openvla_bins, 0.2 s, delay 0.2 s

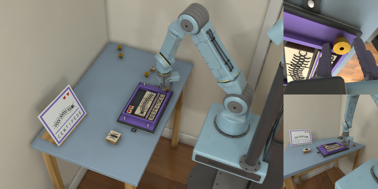R 108 -34 1817, 0 70 72, 98 -13 13, 36. Base. Camera 1331, 0 -70 -72

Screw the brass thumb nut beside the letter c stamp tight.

132 131 125 128 71 69 126 128 128 128
